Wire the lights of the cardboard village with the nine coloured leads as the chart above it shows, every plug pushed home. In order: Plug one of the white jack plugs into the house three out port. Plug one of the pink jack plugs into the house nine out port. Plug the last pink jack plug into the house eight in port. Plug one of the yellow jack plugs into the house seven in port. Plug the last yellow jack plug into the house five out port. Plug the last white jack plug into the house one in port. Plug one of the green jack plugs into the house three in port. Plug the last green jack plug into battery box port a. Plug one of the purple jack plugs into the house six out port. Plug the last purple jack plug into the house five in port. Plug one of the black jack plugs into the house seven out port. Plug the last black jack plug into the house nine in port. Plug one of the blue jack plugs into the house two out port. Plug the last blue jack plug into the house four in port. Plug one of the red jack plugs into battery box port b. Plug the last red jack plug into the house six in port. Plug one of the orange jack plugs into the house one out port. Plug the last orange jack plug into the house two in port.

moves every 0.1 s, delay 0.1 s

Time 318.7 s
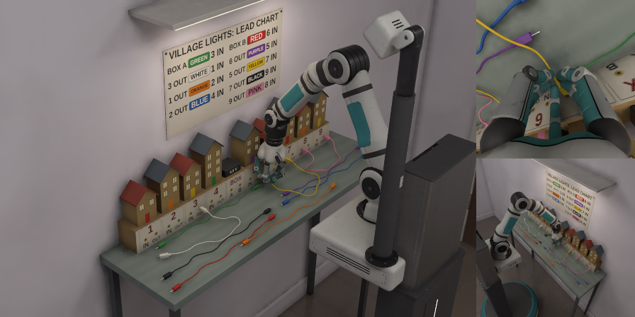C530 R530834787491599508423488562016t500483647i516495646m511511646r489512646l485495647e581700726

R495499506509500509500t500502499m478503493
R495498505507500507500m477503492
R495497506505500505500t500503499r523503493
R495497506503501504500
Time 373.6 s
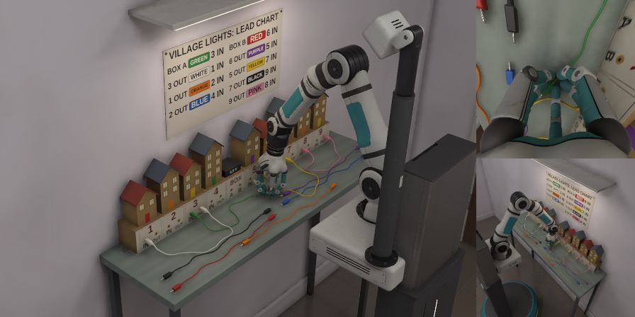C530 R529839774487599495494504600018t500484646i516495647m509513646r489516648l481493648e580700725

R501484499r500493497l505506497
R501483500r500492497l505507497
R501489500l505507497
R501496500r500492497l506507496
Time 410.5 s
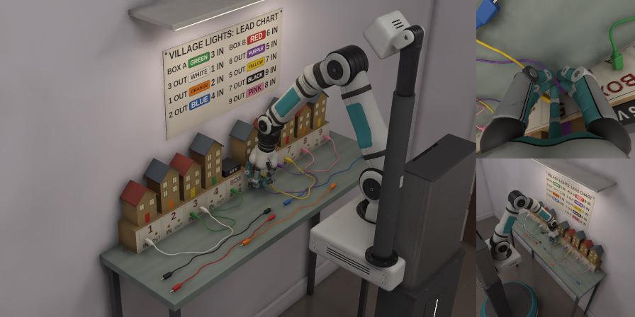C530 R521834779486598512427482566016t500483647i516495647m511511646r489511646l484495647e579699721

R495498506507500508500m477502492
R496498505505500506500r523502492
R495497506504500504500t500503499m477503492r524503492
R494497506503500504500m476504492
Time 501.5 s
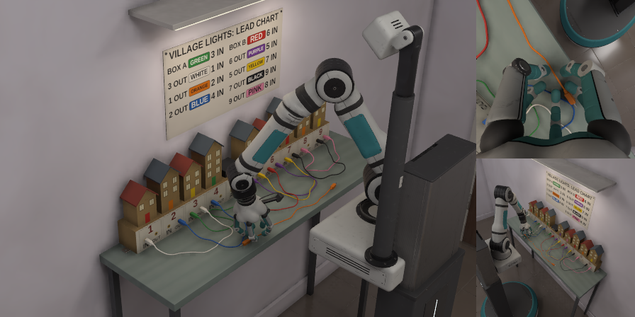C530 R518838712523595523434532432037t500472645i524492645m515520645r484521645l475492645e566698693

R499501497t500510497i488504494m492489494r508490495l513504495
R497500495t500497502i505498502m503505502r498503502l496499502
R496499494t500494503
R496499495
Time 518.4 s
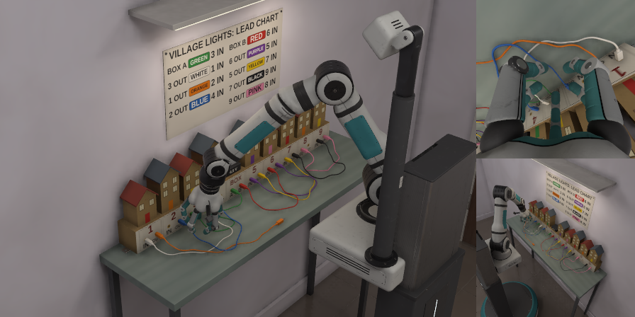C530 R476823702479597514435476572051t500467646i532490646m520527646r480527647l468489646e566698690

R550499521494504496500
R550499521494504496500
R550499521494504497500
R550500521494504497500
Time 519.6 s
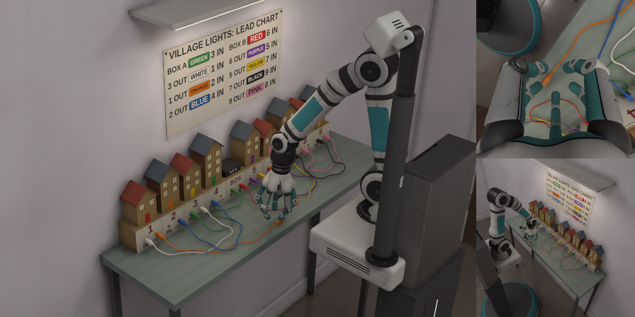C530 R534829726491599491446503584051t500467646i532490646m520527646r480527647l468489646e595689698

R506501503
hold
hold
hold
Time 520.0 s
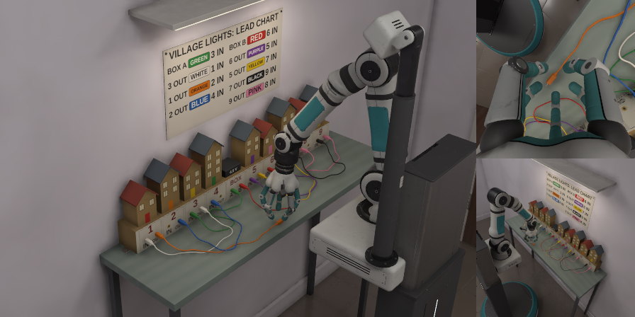C530 R536829727492599491447503585051t500467646i532490646m520527646r480527647l468489646e596689698

R499507500t500503500i497501500m499498500r502497500l503501500
R496515500500501499500t500504500i496501500m498497500r503496500l504502500
R495518501i496501500
R496517501m498497500l503501500
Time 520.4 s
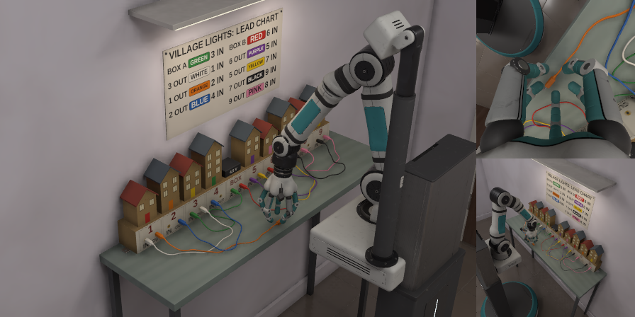C530 R534834727493599491448504585045t500470646i529491646m519525646r482525647l471490646e592690700

R499513500t500502499i496501498m498497499r503496498l504501498
R501508500t500500501i499500500m500500501r501499500l501500500
R501505500t500503501i497501501m499498501r502497501l503501501
R501503500t500507501i494502501m497496501r503495501l505502501
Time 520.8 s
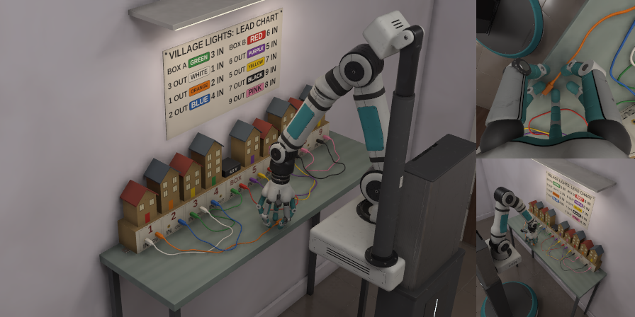C530 R533839727493599491448504585041t500471646i526491646m517524646r484522646l474491646e586691703

R501502500t500510500i491503500m494493500r506492500l509503500
Rt500511500i489503500m493491500r507491500l511504500
R502500501t500506500i495502500m497495500r502498500l502501500
R503500502t500505499i495502499m497495499r499500499l498500499
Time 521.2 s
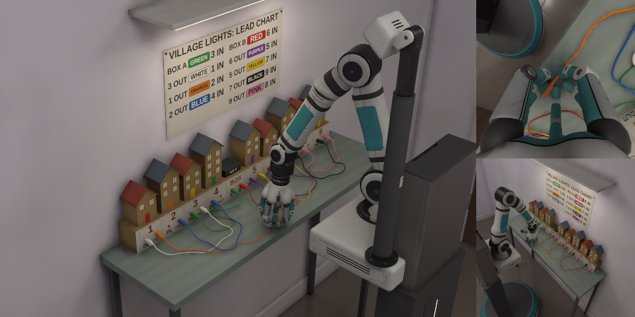C530 R533840727493599491448504585022t500482647i518494647m512516647r490516648l481493648e585692704

Ri496501498m498497498r502494498l505503498
R503500502t500506497i491503495m495493496r506489495l511505496
Rt500508495i487504492m492490493r509485492l516506492
R503499502t500509495i487504492m492490493r509485491l516507491
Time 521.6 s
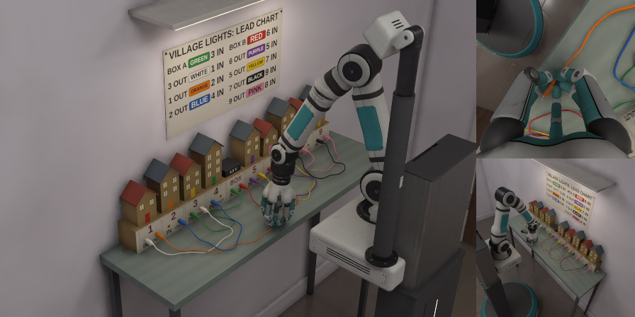C530 R534840728493599491448504585012t500488645i512496645m508511645r493514646l485492646e585692704

R502497501t500504498i493502496m496495497r504489494l510507494
R501495501t500498501i500500501m501501501r499496499l503504499
R501491500t500494503i505499503m503505503r496500501l498503501
R502487500i505498503m503505503r496500501l498503501
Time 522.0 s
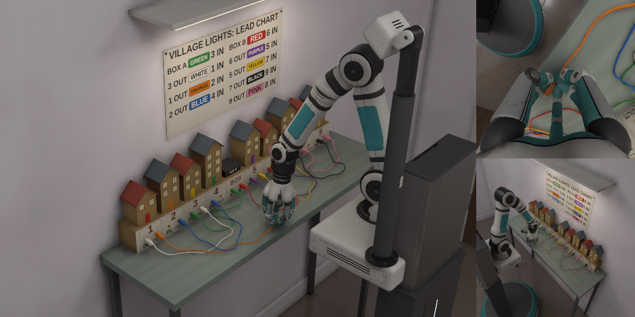C530 R534839728493599491448504585009t500489644i511496644m507509644r495514646l486491646e586692704

R502483500t500496502i505498503r496499501l498504501
R501483500i503499501r496497500l499505500
R501489500i501500500
Rr497495499l501505499
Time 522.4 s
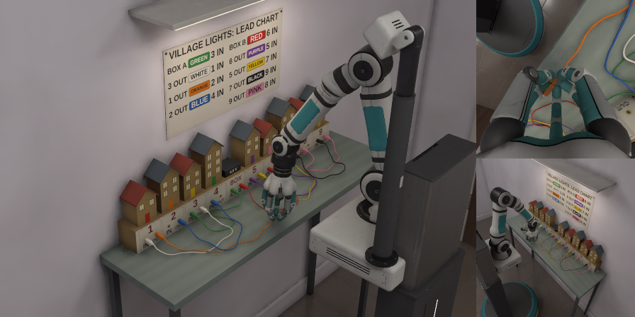C530 R534832728492599491448504585018t500484647i516495647m509513646r491516648l483493648e591690701

R501499501
Rr498494498l502505498
Rl503506498
R500499500r499493497l504506497
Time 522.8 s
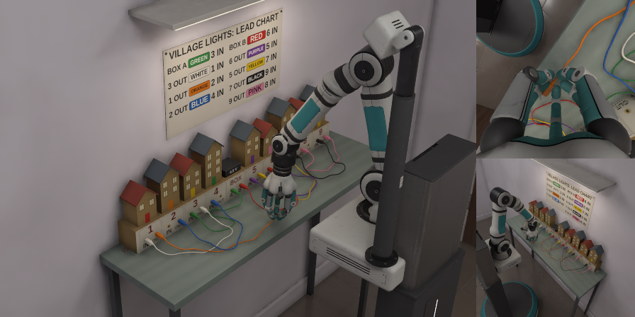C530 R534832728493599491448504585018t500484647i516495646m509513646r490516648l482493648e592690700

R492494498500496501500
R482489495501491501500r499492497l504507497
R468486490502484500500l504507497
R457486485502477500500r499492497l505507497
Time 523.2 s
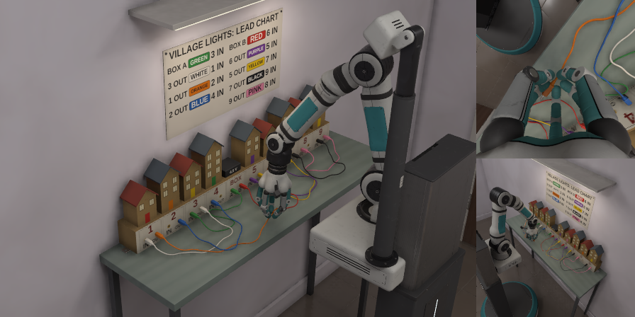C530 R529829726493599491440503580018t500484647i516495646m509513646r490516647l483493647e592690700

R451489480502473500500r499491497l505508497
R451493478502471500500
R452495477502471501500r499490497l506508496
R452495477502471501500l506509496
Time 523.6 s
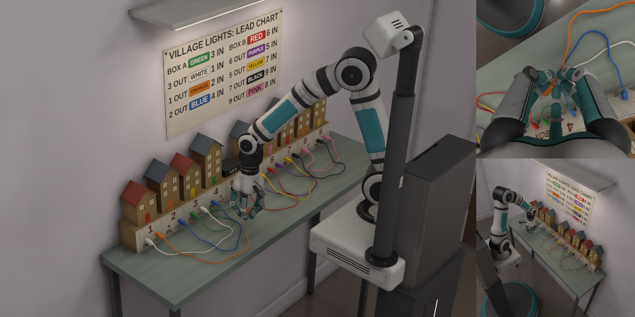C530 R507825718497600493413501549018t500484647i516495646m509513646r490515647l483493647e582692699

R452496477502471501500
R452498477502470501500r499489496l506509496
R452502480503469501500
R453507483503468501500l507510495
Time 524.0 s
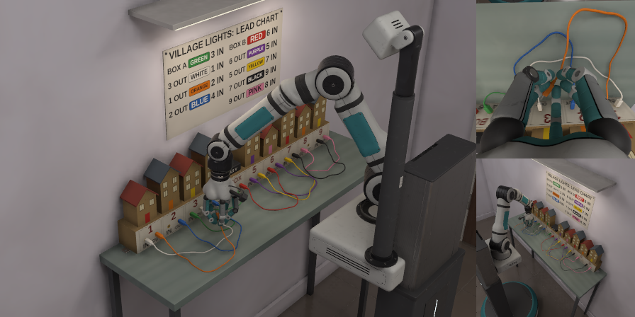C530 R486824708499600496400500506017t500484647i516495646m509513646r491515647l483493647e568698697

R455513486502468501500r498488496
R457517489502469501500
R465516494502475501500l507511495
R475513498502482501500r498487495
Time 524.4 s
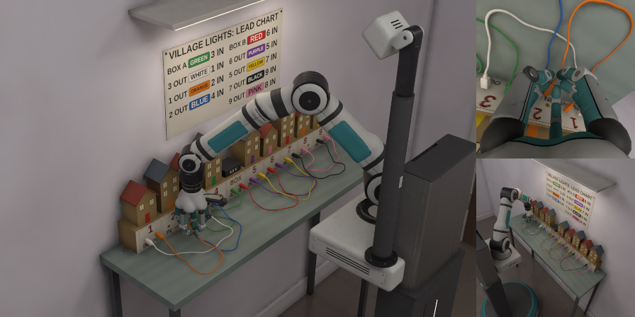C530 R466831702501600499408500460017t500484647i516495646m509513646r491515647l483493647e552709695

R485509502501491502500l508511494
R492507504l508512494
R497503504500500501500r498486495
hold
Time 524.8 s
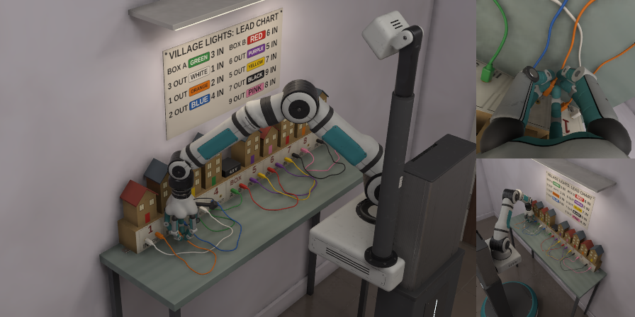C530 R460835703499600501414500450017t500484647i516495646m509513646r491515647l484493647e545715695

hold
Rl508513494
Rr498485494l509513494
hold
R501499501l509514494
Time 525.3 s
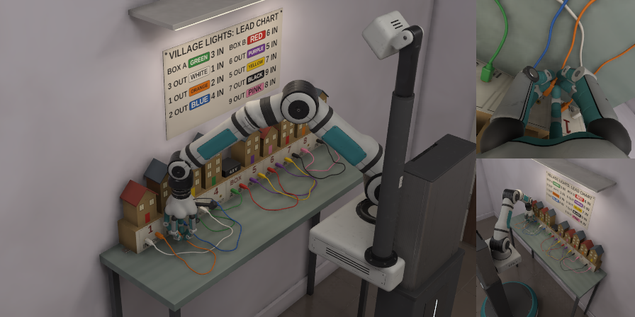C530 R459835703499600501414500450017t500484647i516495646m509513646r491515647l484493647e545715695

R499500502502500502500
R498500503502500503500r497484493l509514493
R499499503
R499499503
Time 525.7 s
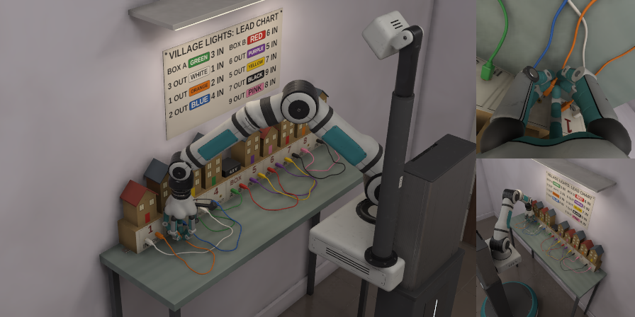C530 R459836704497600502414499450017t500484647i516495646m509513646r491515647l484493647e545715695

R499499502r497483493l509515492
R499499502
R500499502
R500499502l509516492
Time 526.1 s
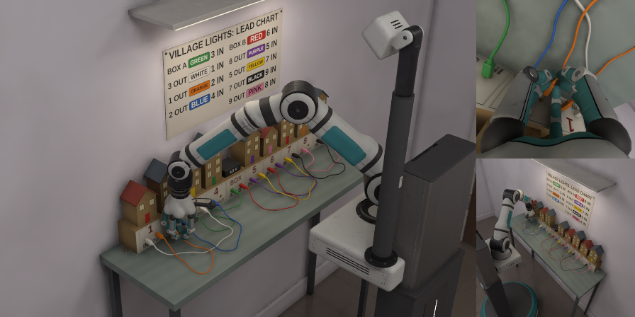C530 R458836705497600502414498450017t500484647i516495646m509513646r491515647l484494647e544716696

Rr497482493
hold
Rr496482493
Rr496481493
R501498500l509517492
R501497501
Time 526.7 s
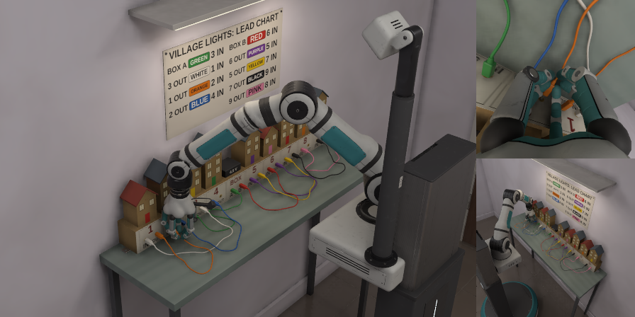C530 R457836705497600502414498450017t500484647i516495646m509513646r491515647l484494647e544716696

R501495501501500501500l509517491
R501494501r496480492
R501494500i499500500r495480492
R501494501l509518491
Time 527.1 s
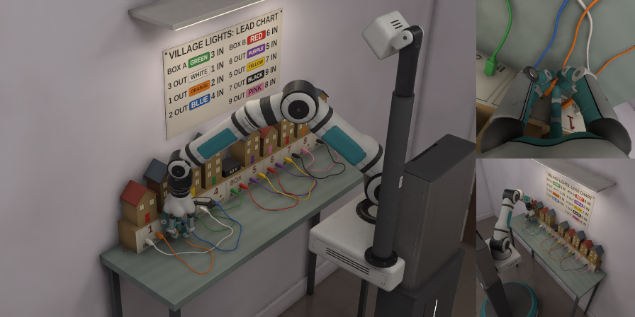C530 R457835705496600503414498450017t500484647i516495647m509513646r491515647l484494647e545715696

R500495501501500501500
R500497501502500503500
R500498501503500504500r494479492
R499498502504500505500l509519491
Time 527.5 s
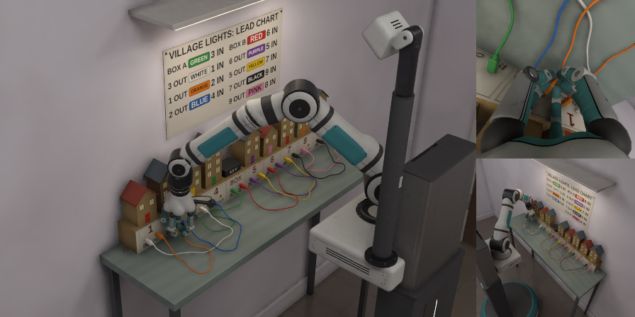C530 R457834706495600504414498450017t500484647i516495647m509513646r491514647l484494647e545715695

R497499503506500506500r494479491
R497500504508500508500i499501500
R497500504508500509500r493479491l509520491
R496498504507500509500
